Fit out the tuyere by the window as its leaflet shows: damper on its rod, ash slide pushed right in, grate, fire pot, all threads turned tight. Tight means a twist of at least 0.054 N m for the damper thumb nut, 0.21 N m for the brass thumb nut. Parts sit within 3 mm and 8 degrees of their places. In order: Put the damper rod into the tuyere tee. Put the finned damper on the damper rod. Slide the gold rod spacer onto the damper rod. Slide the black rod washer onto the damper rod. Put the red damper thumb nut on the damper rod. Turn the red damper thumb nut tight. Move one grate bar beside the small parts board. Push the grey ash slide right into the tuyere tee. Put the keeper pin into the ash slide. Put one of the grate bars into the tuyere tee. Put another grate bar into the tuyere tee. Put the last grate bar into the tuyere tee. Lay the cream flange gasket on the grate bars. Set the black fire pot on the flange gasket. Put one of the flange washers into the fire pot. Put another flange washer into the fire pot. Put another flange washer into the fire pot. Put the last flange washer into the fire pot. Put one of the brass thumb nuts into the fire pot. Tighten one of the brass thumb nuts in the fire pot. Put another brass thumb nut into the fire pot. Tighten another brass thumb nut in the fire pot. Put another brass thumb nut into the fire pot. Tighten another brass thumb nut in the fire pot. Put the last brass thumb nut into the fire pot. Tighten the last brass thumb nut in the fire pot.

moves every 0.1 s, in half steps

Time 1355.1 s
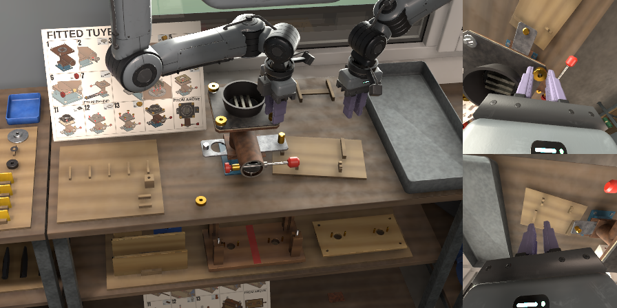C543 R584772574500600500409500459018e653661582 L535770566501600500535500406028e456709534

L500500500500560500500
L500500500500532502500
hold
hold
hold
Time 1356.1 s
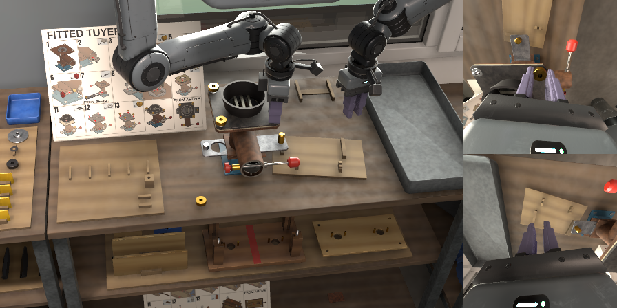C543 R584772574500600500409500459018e653661582 L535770566500600500496500400027e460709535

L500500500500502498510
L500500500500502498506
hold
hold
hold
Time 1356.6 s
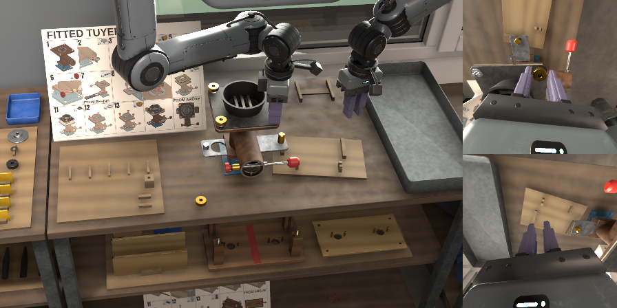C543 R584772574500600500409500460018e653661582 L535770566501600500496500400033e459709535

hold
hold
hold
L500486500
L500470498500498500500
L499466490500488500500
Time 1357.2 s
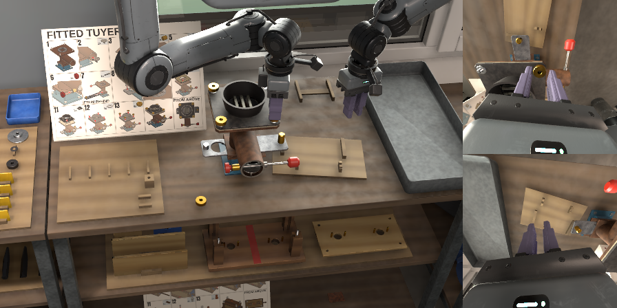C543 R584772574500600500409500460018e653661582 L535766565501600500497500400033e462708530

L493470482500476502503
L491476477500468502500
L494480476500464500506
L492484475500464500500
L492486473500464500500
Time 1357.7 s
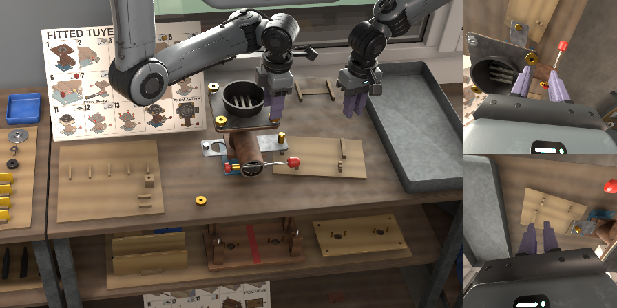C543 R584772574500600500409500459018e653661582 L532759559500600500529500404039e460707521

L494486474500464500500
L492488473500464500504
L492488473500464500500
L492488475500464500500
L492488475500464500500
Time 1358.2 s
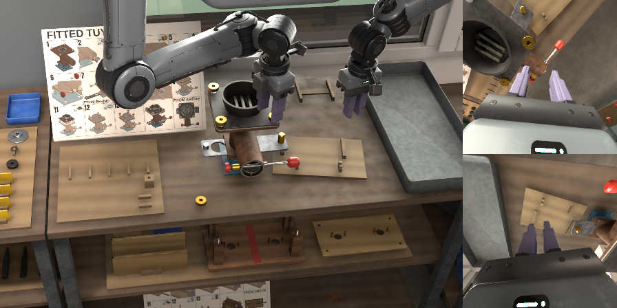C543 R584772574500600500409500459018e653661582 L530756552501600500557500418043e454706517

L490490475500466500500
L487490477500466500500
L485492481500464500500
L481494483500464500500
L475496486500464500500
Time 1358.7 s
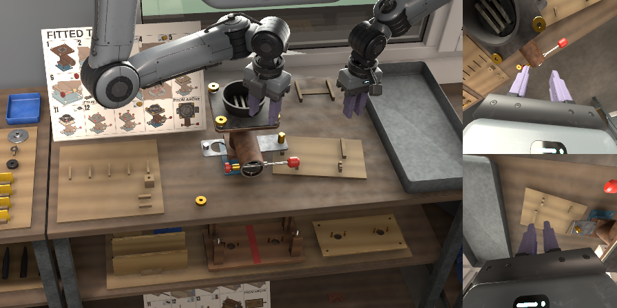C543 R584772574500600500409500459018e653661582 L526754546500600501584500445043e447705516

L468498492500464500500
L462500498500464500500
L454506505500464500500
L445512510500464500500
L441518514500466500500
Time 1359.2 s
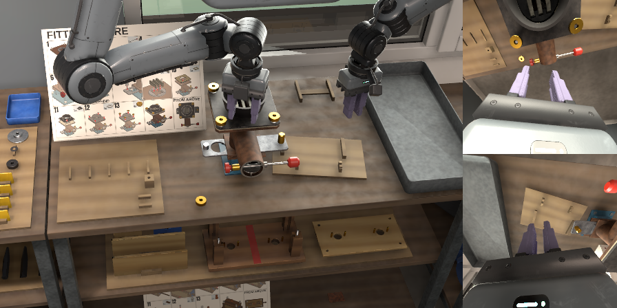C543 R584772574500600500409500459018e654661582 L513755547500600501597500478043e434702515

L439526514498466500500
L445536508500464500500
L452546501500464500500
L460554495500464500500
L469560486500464500500
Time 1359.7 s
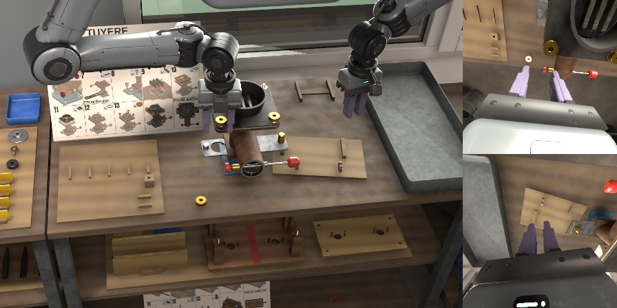C543 R584772574500600500409500459018e654661582 L501766548500600500600500509043e418697523

L473568482500464500500
L475574476498464500500e469486572
L480576471498466500500e487492549
L484578467500466500500e500500532
L486578471500466500500
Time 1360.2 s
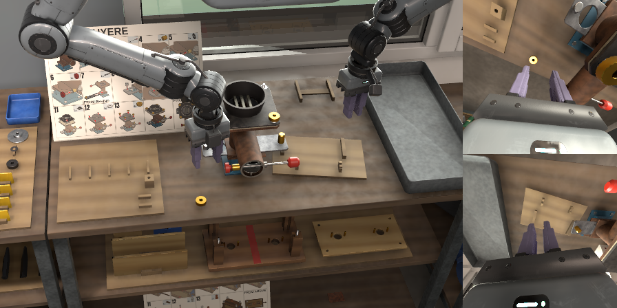C543 R584772574500600500409500459018e653661582 L494789541499600500589501545043e412694541

L488576473500468498500
L490570475500472498500
L489562481500478500500
L495548488500486500500
L498532494
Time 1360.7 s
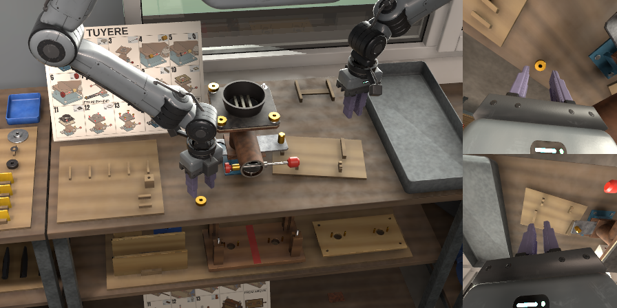C543 R584772574500600500409500460018e653661582 L491806536500600500578500563043e417698539

L500516498
L500504500
hold
hold
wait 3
L500512502
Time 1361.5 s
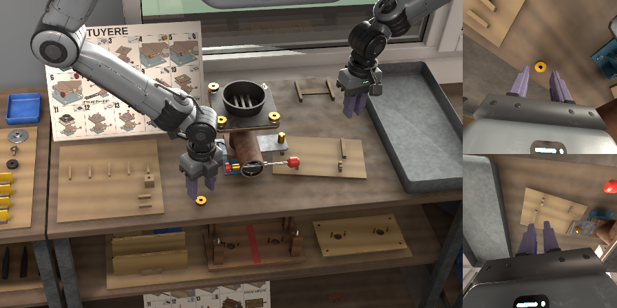C543 R584772574500600500409500459018e653661582 L491807536500600500578500563043e418698539

L500524502
L500534502
L500538502
L500532500500498500500
L502520500
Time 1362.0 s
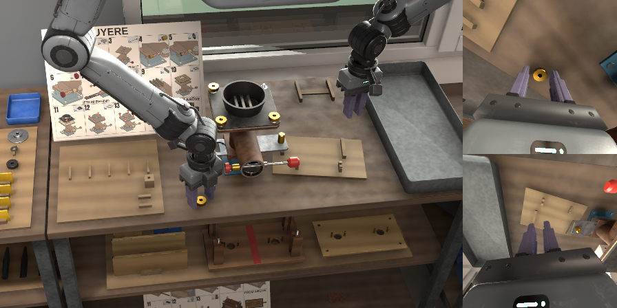C543 R584772574500600500409500460018e653661582 L491816536500600500577500563043e423701539

L500510500
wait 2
L500498500500500500460
L500500500500500500460
L500500502500500500460
hold
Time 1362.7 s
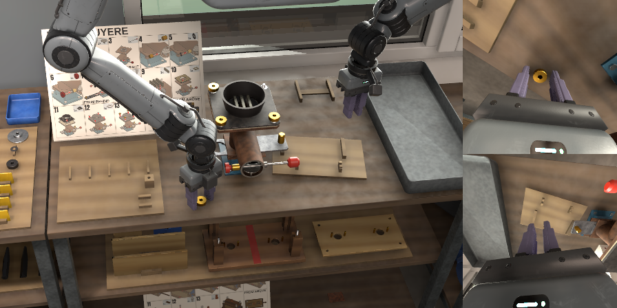C543 R584772574500600500409500459018e653661582 L491817536500600500577500563043e424701539

L500500500
L500500500500500500469
hold
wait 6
L500486500
L500468498
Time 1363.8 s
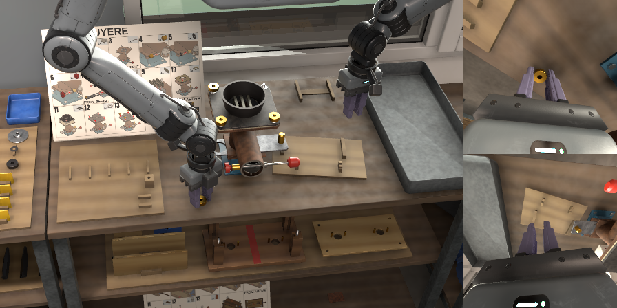C543 R584772574500600500409500459018e653661582 L491815536500600500577500563027e423701539

L496456494500496500500
L493450490500492500500
L491444485500488500500
L491436483500484500500
L489424477500478500500
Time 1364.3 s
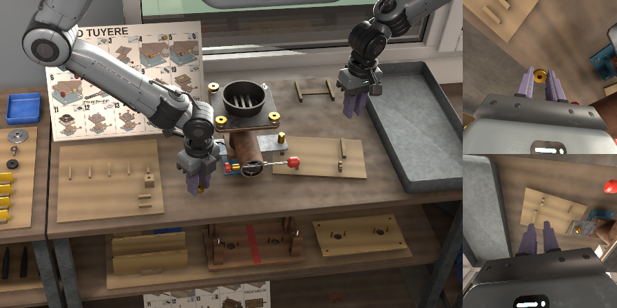C543 R584772574500600500409500459018e654661582 L489800534500600500571500570027e414695537

L486412473500474500500
L484404473500470500500
L487402477500468500500
L497408492500466500500
L505420510502466502500
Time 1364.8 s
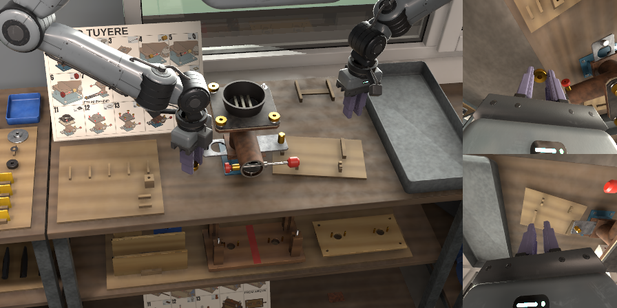C543 R584772574500600500409500459018e654661582 L486774528501600500548500588027e403688538

L516434529500464502500
L527448546500464502500
L538460559500464500500
L549470577502464500500
L551482583500466500500
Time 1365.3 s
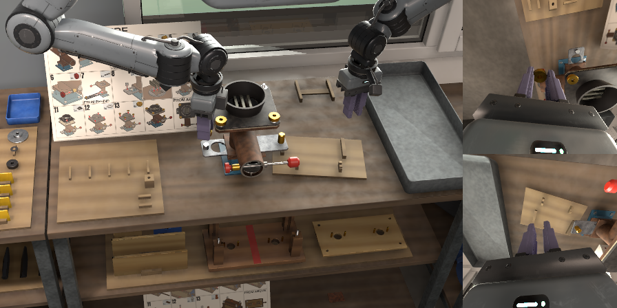C543 R584772574500600500409500460018e653661582 L495760541500600500515500599027e409692540

L554492592500468500500
L554496590500470500500e574544501
L554496592502472500500e577540525
L554496594502472500500e577534525
L554498590502470500500
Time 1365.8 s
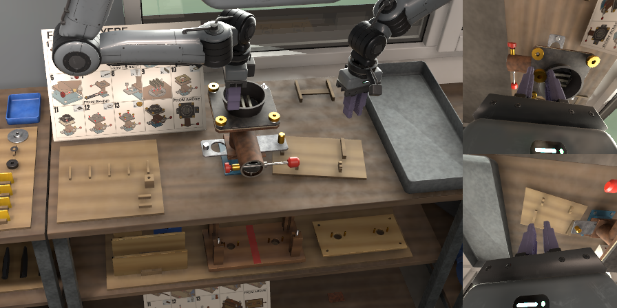C543 R584772574500600500409500460018e654661582 L510759566500600499486501599027e429703539

L554498588500470500500
L552496590500472500500
L554496590502472500500
L552498588502472500500
L545506573500476500500
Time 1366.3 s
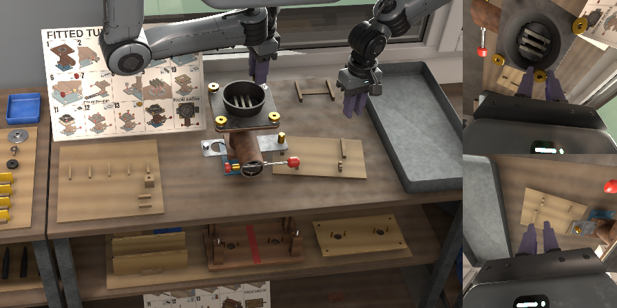C543 R584772574500600500409500460018e654661582 L526758591500600500459500591027e453708547

L534514556500482500500
L518522531502490500500
L503524508
L498516498
hold
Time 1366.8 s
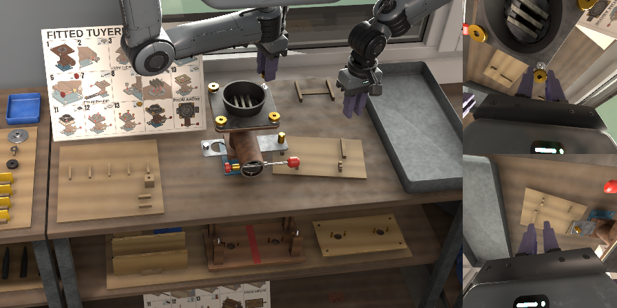C543 R584772574500600500409500459018e654661582 L530763598500600500451500587027e462708547

hold
L500500500
hold
L500500500
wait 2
L496512500498500500500
L492524499496500502500
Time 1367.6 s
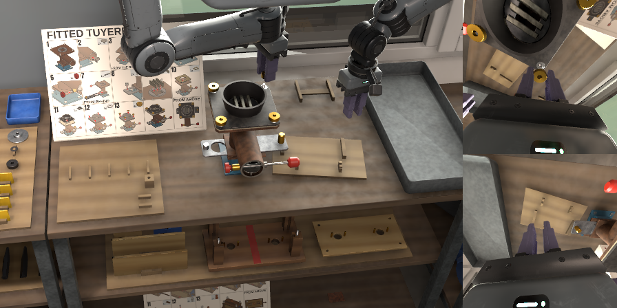C543 R584772574500600500409500460018e654661582 L530764599500600499451500587027e463708546

L494524498
L498518500
L498514500
L500512500
L500508500
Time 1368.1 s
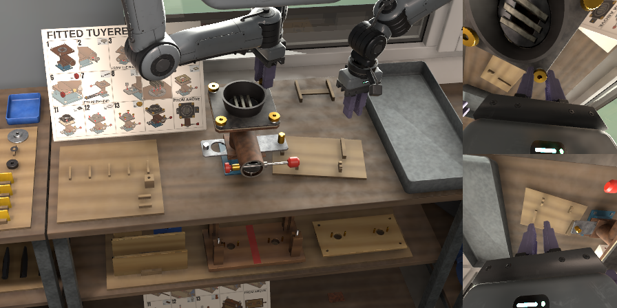C543 R584772574500600500409500459018e654661582 L529769598499600498451501587027e465708544

hold
hold
L500504500500520500500
L500504500500544500500
L500504500500568498500
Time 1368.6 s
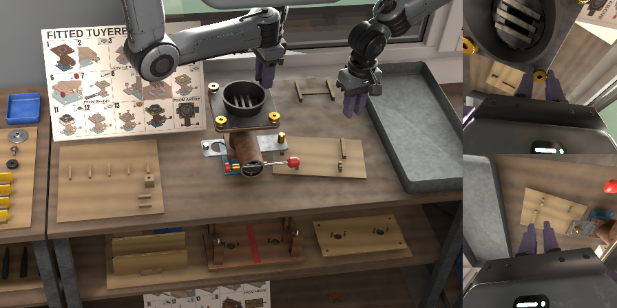C543 R584772574500600500409500459018e654661582 L529769598499600498466501594027e464709543

L500504500500586498500
L500504500498594498500
L500504500498596500500
L500504500498596500500
L500504498498596498500
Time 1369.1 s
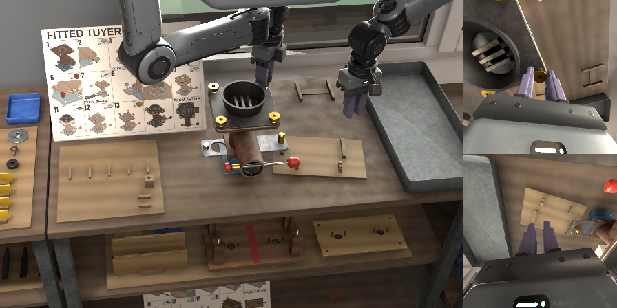C543 R584772574500600500409500459018e654661582 L529769599499600499550502587027e462709541

L500504498498596498500
L500504498498596498500
L500504498498596498500
L500504498500596500500
L498504498500596500500
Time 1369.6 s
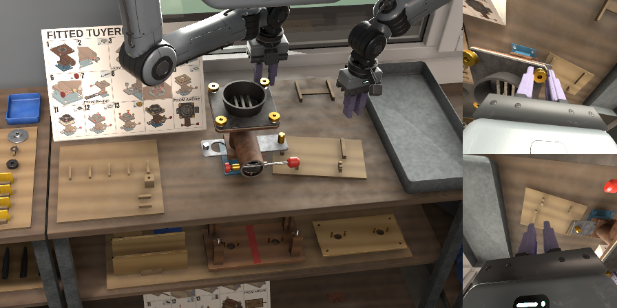C543 R584772574500600500409500460018e654661582 L530769599499600499599501513027e463709540

L498504498498596498500
L498504498498596498500e502498498
L498504498498598498500
L498504498498596500500
L496504498498592500510e517500515
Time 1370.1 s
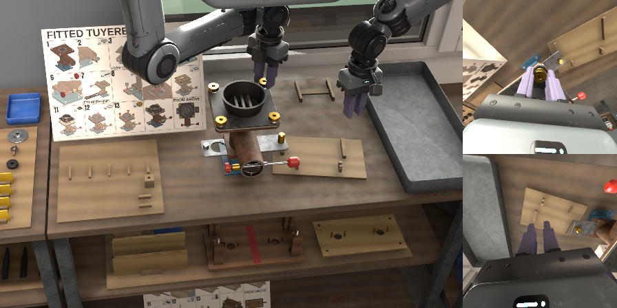C543 R584772574500600500409500459018e653661582 L530770599499600499571500430027e464708540

L496504498498576498506
L496504498498556500500e517498519
L496504500500530500500
L496504500500510500500
L498500500
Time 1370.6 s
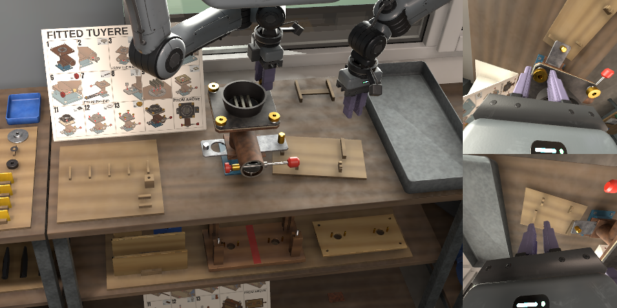C543 R584772574500600500409500459018e653661582 L529770598499600499535499406033e467708544

hold
hold
hold
L500498500502500498500
L502494500504496498500
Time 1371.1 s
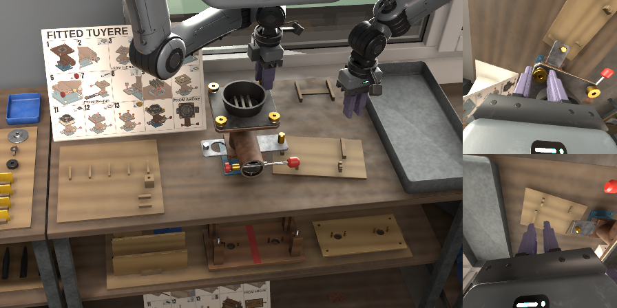C543 R584772574500600500409500459018e653661582 L529770598500600499535499406033e467708544

L500496500502478500500e500500502
L500498500500456500500
L502500500500428498500
L500502498500408500500
L498500500500400500500
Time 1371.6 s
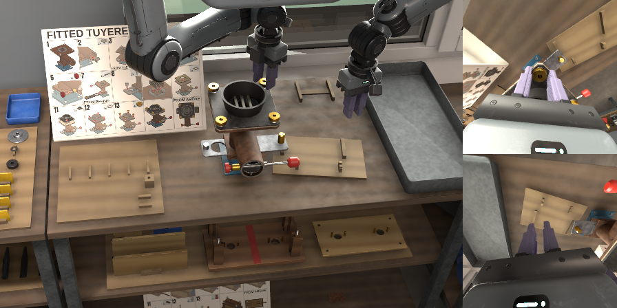C543 R584772574500600500409500460018e654661582 L530769598500600500571500430033e465708542

L500500500500398500500
L500500500500398500500
L500500500500398500500
L500500500500398500500
L500500500502400500500
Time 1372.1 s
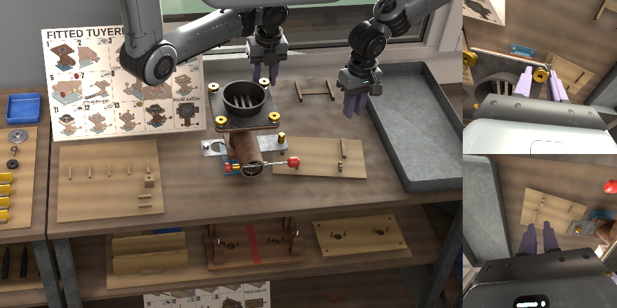C543 R584772574500600500409500460018e654661582 L529769598500600500598500521033e463709539

L500500500502400500500
L500500500500398500500
L500500500500398500500
L500500500500400500500
L500500500500398500500
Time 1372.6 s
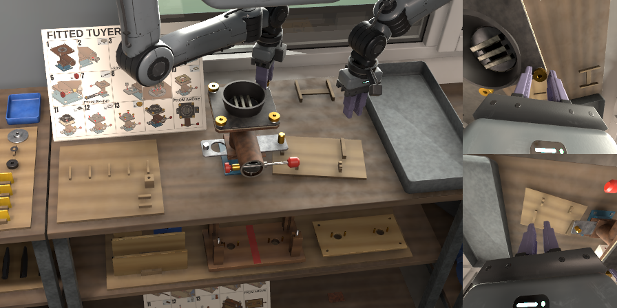C543 R584772574500600500409500460018e654661582 L529769598500600500528500596033e461709539

L500500498500398500500
L500500500500400500500
L500500500500400500500
L500500500500398500500
L500500500500398500500
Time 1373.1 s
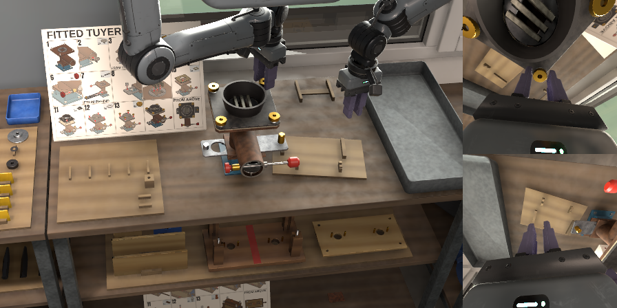C543 R584772574500600500409500459018e653661582 L530769598500600500442500582033e462709540

L500500500500400500500e517498515
L500500500500398500500
L502500500500398500500
L500500500500402500467
L500500502500422500500
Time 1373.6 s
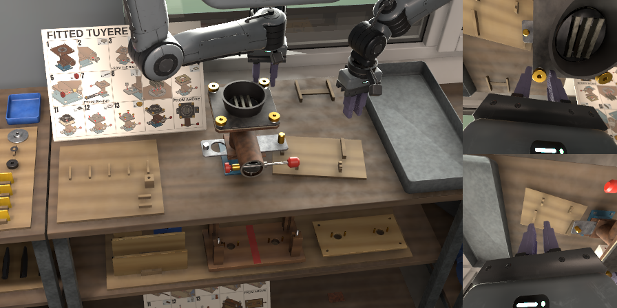C543 R584772574500600500409500459018e653661582 L529769598501600500401501488033e467708544

L500500500498444500500
L500500500500470500500
hold
L500500500500500500500
hold
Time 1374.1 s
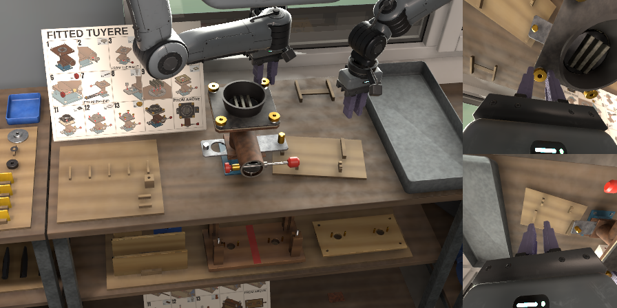C543 R584772574500600500409500459018e653661582 L530769598500600500408501462027e469708545

hold
hold
L500500500500522500500
L500500500500546500500
L500500500500570502500
L500500500500590502500
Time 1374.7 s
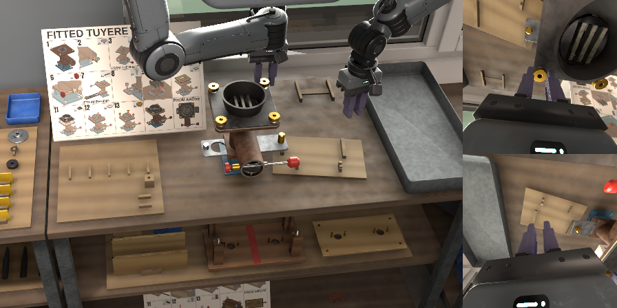C543 R584772574500600500409500459018e653661582 L530769598500600500400500493027e467708544

L500500500500600500500
L500500500500600500500
L500500500500600500500
L500500500500600500500
L500500500500598500500
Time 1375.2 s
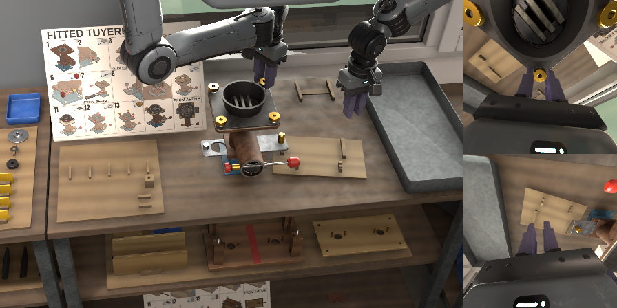C543 R584772574500600500409500459018e653661582 L530769598500600500438500579026e463709541

L500500500500598500500
L500502500502598500500
L500502500502598500500
L500502500500598500500
L500502500500600500500
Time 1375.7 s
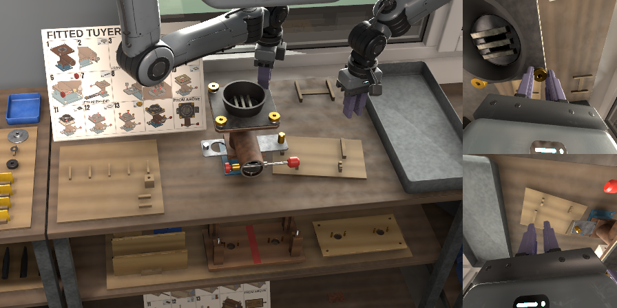C543 R584772574500600500409500459018e653661582 L530769598500600500528500596026e462709539

L500502500502598500500
L500502500502598500500
L500502500500598500500
L500502500500600500500
L500502500502600500500
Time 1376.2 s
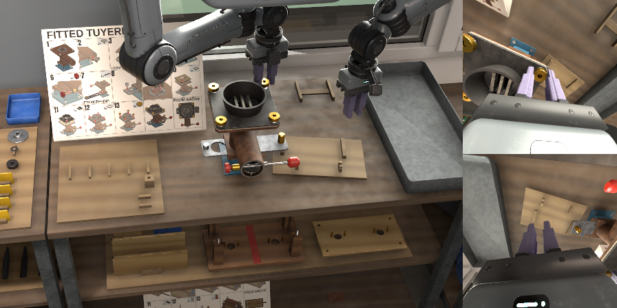C543 R584772574500600500409500459018e653661582 L530769598500600500595500531026e463709539

L500502500502598500500e502500506
L500502500500598500500
L500502500500598500500
L500502500500598500500
L500502500500600500500
